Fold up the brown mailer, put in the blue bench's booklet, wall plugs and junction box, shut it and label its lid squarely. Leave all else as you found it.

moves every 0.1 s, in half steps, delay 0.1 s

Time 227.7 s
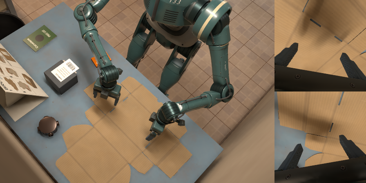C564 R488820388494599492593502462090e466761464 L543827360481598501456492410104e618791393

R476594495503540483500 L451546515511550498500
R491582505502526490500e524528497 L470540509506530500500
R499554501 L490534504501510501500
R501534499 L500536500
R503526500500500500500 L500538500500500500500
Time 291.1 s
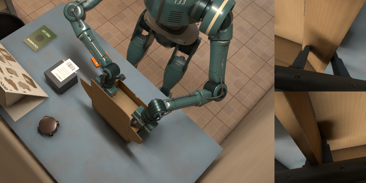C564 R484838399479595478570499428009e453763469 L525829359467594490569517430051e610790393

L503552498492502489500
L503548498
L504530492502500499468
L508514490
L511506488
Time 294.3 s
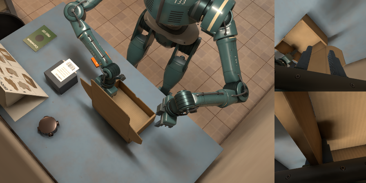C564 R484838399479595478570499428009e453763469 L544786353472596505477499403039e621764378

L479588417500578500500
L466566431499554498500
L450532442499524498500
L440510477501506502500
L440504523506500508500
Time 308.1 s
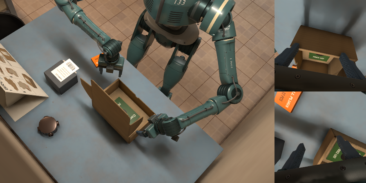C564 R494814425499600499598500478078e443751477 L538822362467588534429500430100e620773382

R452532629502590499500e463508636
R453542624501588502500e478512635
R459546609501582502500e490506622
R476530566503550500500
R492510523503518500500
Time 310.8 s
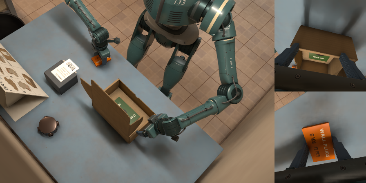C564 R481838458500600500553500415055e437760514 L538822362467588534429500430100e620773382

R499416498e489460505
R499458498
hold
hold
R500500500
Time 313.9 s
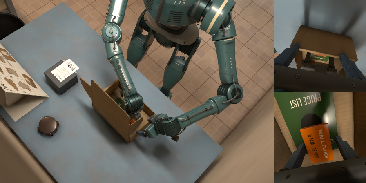C564 R520839375499600500571501570073e494762442 L538822362467588534429500430100e620773382

Re489508498 L500508500e503514498
R499502498e486512498 Le503520498
Re484516499 Le505524497
Re484518499 Le504526495
Re484520499 Le504526495
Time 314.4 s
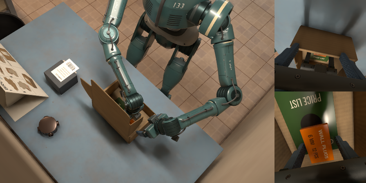C564 R520839375499600500571501570073e491764441 L538822362467588534429500430100e620776381

Re487518499 L501510502e502526496
Re488516501 Le500524497
Re492514499 Le502520499
R499504498
hold
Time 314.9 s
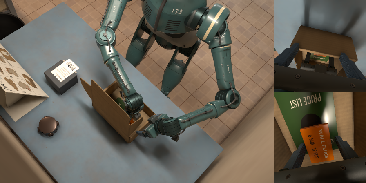C564 R520839375499600500571501570073e488769441 L538822362467588534429500430100e620782380

hold
hold
hold
R500450500
R497398502
R485378513
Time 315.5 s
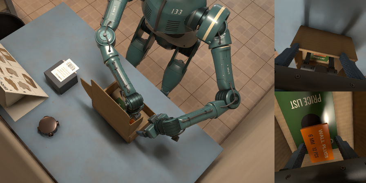C564 R520835375499600500571501570073e487767441 L538822362467588534429500430100e620782380

R470390531499502498533
R447426557496510498500e403462543
R426462579492518499500e382476568
R417488590483532497500
R415496591475546496500
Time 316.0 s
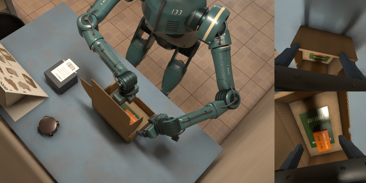C564 R510812386500600496576503565091e465756450 L538822362467588534429500430100e620783380

R413498593471552496500
R414498590471552496500
R414498590472552495500
R412498591472552495500
R411498589471550496500
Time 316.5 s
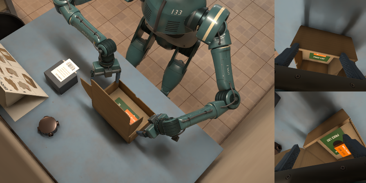C564 R487810410496595470596511524106e439758483 L538822362467588534429500430100e620783380

R407498580471550496500e476498654
R393498546471552496500
R382502502471552496500
R380504462472550498500
R388506434473548497500
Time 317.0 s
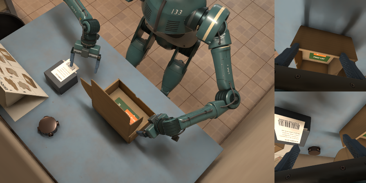C564 R459809424481584450596506474106e434759518 L538822362467588534429500430100e620783380

R400512416482532498500
R410518407493514500500e500508437
R432530399498504501500
R450540391
R466550385
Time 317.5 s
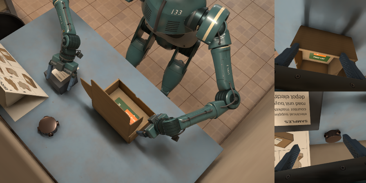C564 R434813403470578445587499451106e434763507 L538822362467588534429500430100e620783380

R473550382
R478552381e546526385
R481548389e555520390
R491530428e541512430
R500510473
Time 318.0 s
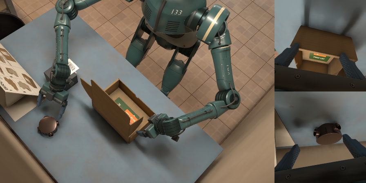C564 R425826373470578445587499451106e444770478 L538822362467588534429500430100e621783380

hold
R502500496500498500500
hold
hold
R499504467
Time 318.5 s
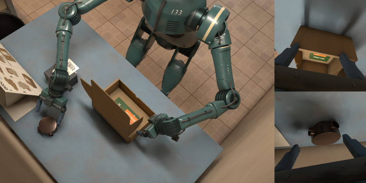C564 R425828370470578445587500451106e446771474 L538822362467588534429500430100e620783380

R495512440
R497526451
R498542480
R499542496
R502532499
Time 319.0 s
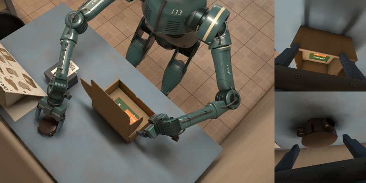C564 R424833361470578445587499451106e455773464 L538822362467588534429500430100e620783380

R499516498
R500508500
R500502500
R500502500501500502460
R500502500501500502460
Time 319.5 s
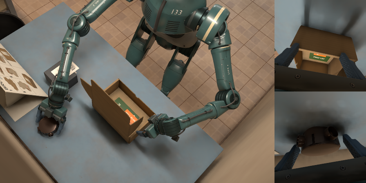C564 R425837361470578445587499451106e457775463 L538822362467588534429500430100e620783380

R500500500500500500460
R499500498500500500460
R499500498500500500460
R502500499500500500490
R500500500500500500490
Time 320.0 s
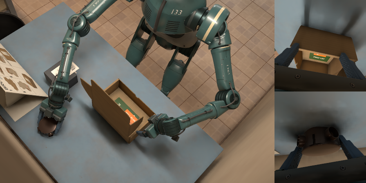C564 R425837361469578445587500451085e457775463 L538822362467588534429500430100e620783380

R500500500500500500490
R500498500
R499482498
R500464503
R501450529e453472545
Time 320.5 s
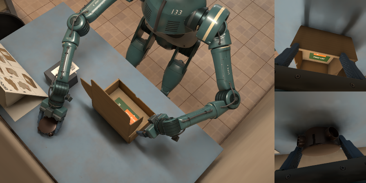C564 R425836361469578445587500451085e456775463 L538822362467588534429500430100e620783380

R501448553e438468568
R499466544
hold
hold
hold
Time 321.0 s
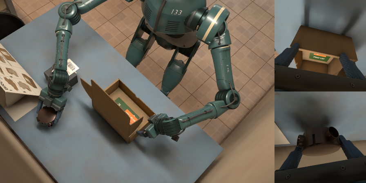C564 R425826369469578445587500452085e446769474 L538822362467588534429500430100e620783380

hold
hold
hold
R498500501
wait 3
R508482543
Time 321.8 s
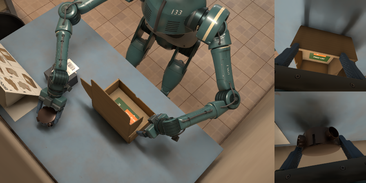C564 R425826369469578445587500452085e446769474 L538822362467588534429500430100e620783380

R519464589
R522452612
R527454611
R531454610e470468607
R540458609
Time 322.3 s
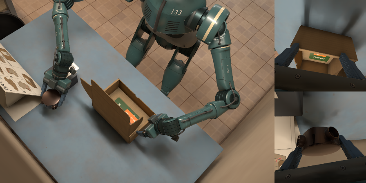C564 R429817390469577445587500452085e436766495 L538822362467588534429500430100e620783380

R558468601
R578478594
R592484582502488499500
R603490574504470499500
R616494558509444499500e502482545
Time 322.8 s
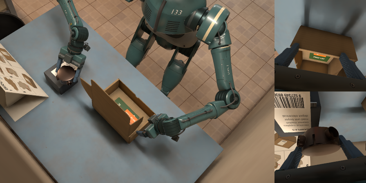C564 R446809416471577444589500454085e434761517 L538822362467588534429500430100e620783380

R626496536513420498500
R622498490514408500500
R614502447514406500500
R605502419514406500500
R596502413514408500500
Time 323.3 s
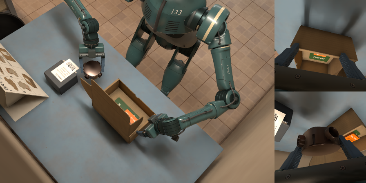C564 R476808420509584446598503521085e433759515 L538822362467588534429500430099e620783380

R590502412510428500500e526496360
R586504410504452499500e539502368
R572528418503478500500e543514391
R555558429
R531592457
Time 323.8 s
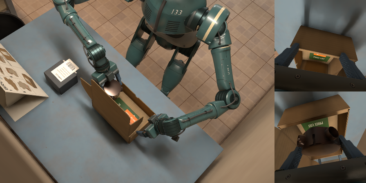C564 R500810397534588466572500570085e441760480 L538822362467588534429500430100e620783380

R508610484497500500500
R499592498
R497560502
R497532500
R498522501500502500514
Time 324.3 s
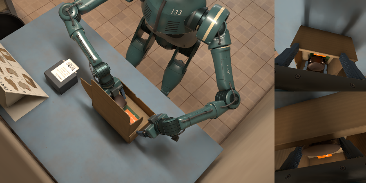C564 R504832391534587465571500570085e447771474 L538822362467588534429500430100e621783380

R498514501
hold
R500502500501500502500
hold
R500500500
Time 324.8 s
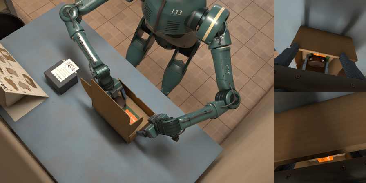C564 R504835391534587465572500570099e447773474 L538822362467588534429500430100e620783380

hold
hold
R499452498e492470499 L501524502
R498404501500500500460e484444499 L501536502
R488384514502500503460 L500538500
R476394532509500506460
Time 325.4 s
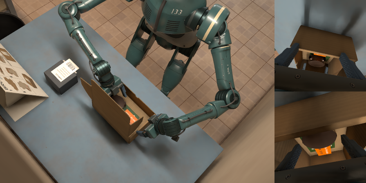C564 R504825391534587465572500570093e445767474 L538822362466588534429500430100e620783380

R462406554510500508460
R451420573510498508465
R444430583510500508500
R434438580510500508500e471458577
R414464555510500508500e479472568
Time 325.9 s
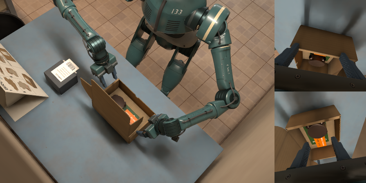C564 R494801408527592471572501570048e437753487 L538822362466587535429500430100e620783380

R394496526513498508500e487490548
R384526496513498508500e494504519
R390542472510500508500e501510494
R412532452e507508471
R445514439
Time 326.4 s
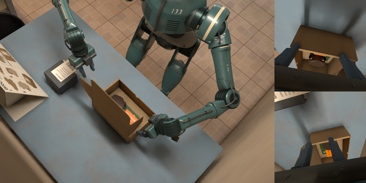C564 R468800413521596479571500570040e435751497 L538822362466587535429500430100e620783380

R497506436495500496500
R540504442490500492500
R554504476493504493500
R550502509496514498500
R545502515498544501500
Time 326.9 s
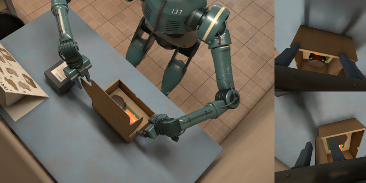C564 R468802401524594476572500570040e437753488 L538822362465587535429500430100e620783380

R546502507497572500500e497486510
R547502497494586499500e500482493
R545502488492588499500e507498475 Le501510504
R545502481487590499500
R542502473481590501500
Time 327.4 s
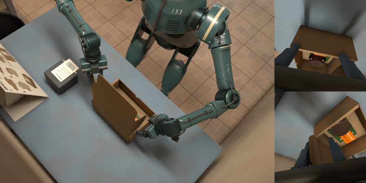C564 R480802404505592462599501516040e437751488 L538822362466587535429500430100e620783380

R539502465477590506500
R539506458474592511500
R540510450473592517500
R536510443474564518500
R528508439477526519500e565508432
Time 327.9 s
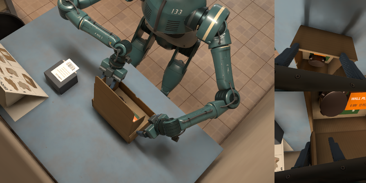C564 R491802396464582456578501437041e450754464 L538822362466587535429500430100e620783380

R510508434483504514500e542500458
R495506430490498510500e530498474
R478506434e515500487
R464502442498500501500
R470506465
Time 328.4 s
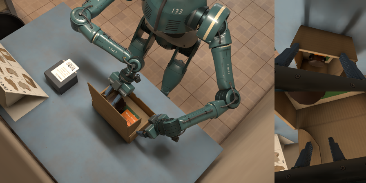C564 R493803379450571450570500429040e461754453 L538822362466587535429500430100e620782380

R487500482
hold
R499504498
R521504522
R545504554
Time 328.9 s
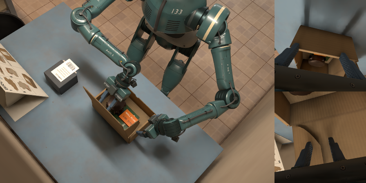C564 R489803375450571450570500428040e461755453 L538822362466587535429500430100e620783380

R561504572e507504495
R562500574501498502510e510502493
R542460539507472500500e485470510
R517410496518440497500e456434538 Le503514505
R497380471523422498500e441418559
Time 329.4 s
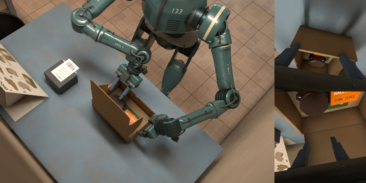C564 R503800391454571447576501435050e461753453 L538822362466587535429500430100e620783380

R494372467525416497500
R495372469522414497500
R495372469522414497500
R491378467520416498500
R485388462522418499500
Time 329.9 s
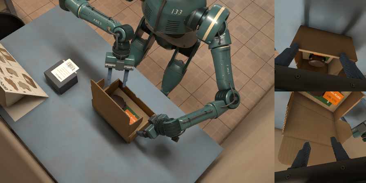C564 R502766384497583444600507505050e450736466 L538822362466587535429500430100e620783380

R473438455520424498500
R462500446518432497500
R453538443516440498500
R467532460509462499500
R486516483503486500500
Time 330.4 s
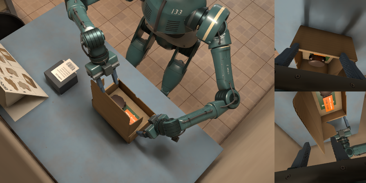C564 R495753374527590465579501561050e459734457 L538822362466587535429500430100e620783380

L501536502
hold
hold
R499504496500500500500
R498520494502500499460
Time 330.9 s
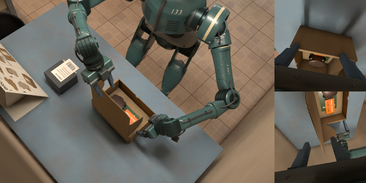C564 R493755371530591470571499570050e461735455 L538822362466587535429500430100e620783380

R498552487505498497460
R498566484505498497460
R499548488503500498462
R498522494496500505500e490504510
R495510493484500516500
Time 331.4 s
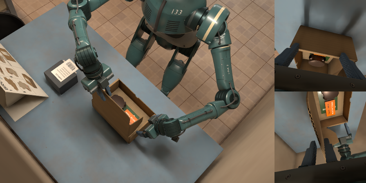C564 R493765369532591472571497570015e461741454 L538822362466587535429500430100e620783380

R491510491470500531500
R488518486455500547500
R486528488445500558500
R491536491442500563500e468500537
R496540498442500563500e478498528
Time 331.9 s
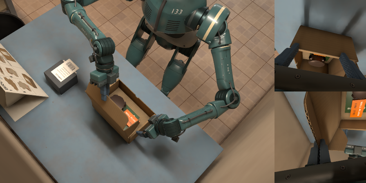C564 R491768368499579439563548561002e452740462 L538822362466587535429500430100e620783380

R501542502447498560500
R503542505447498557500
R507542507449498556500
R509540509449498556500
R514538512450500554540e523556474 Le503508505
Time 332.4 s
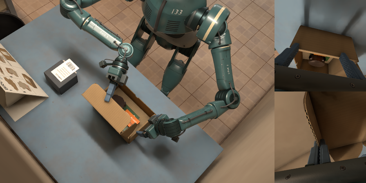C564 R493776370470533411527593525002e450747464 L538822362466587535429500430100e620783380

R525532522470500533540e521540478
R535528529494500509540e516522484
R552530539515500487536e512512486
R565538547530500474500
R572548554542494458500
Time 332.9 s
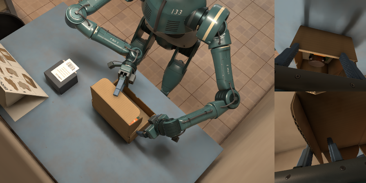C564 R503784379466509406508599507040e455757459 L538822362466587535429500430100e620783380

R571558560550490446500
R568568562554486438500e481534525
R564572560552482432480e472534540
R551572548550482428500e463536555
R534568535548486429500e462538564
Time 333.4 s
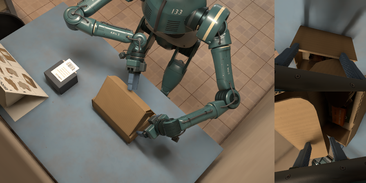C564 R522798396496558419550571549041e453764463 L538822362466587535429500430100e620783380

R513564515538492446500e472530551
R497564500527498466500
R493562493514502488500
R495560496503504500500
R501552502506504498500
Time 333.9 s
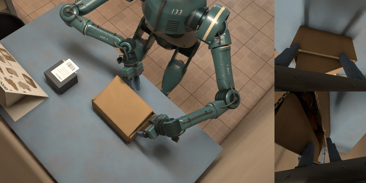C564 R526813400523572435565539566030e447772473 L538822362466587535429500430100e620783380

R509540509515502487500
R523516523529502472500
R539492534540502462500
R530486525529502472500
R513494508
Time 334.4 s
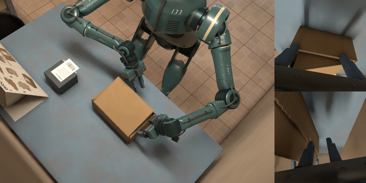C564 R532817406538578450571511570031e448776475 L538822362466587535429500430100e620783380

R502500499503500498500
hold
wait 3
R498504497
R498504494
hold
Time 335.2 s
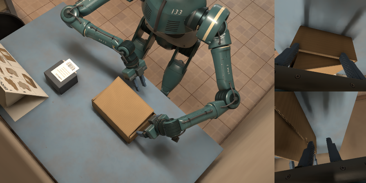C564 R533816406539578452571508570031e448776474 L538822362466587535429500430100e620783380

hold
R499502498
hold
R499518498503500498500
R499548498505498494500e501514509
R497570500509498491500
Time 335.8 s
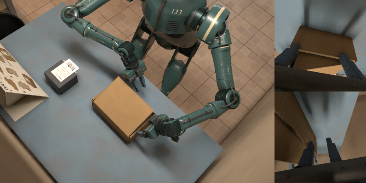C564 R533819406540579453571506570031e448776474 L538822362466587535429500430100e620783380

R497576500
R499568498505500497500
R499554498
R498534497
R499524498
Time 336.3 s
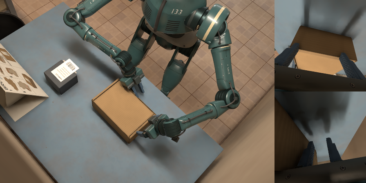C564 R532833406543579456570502571031e450783477 L538822362466587534429500430100e620783380

R500522500
hold
hold
R502484513
R500456532503500490510
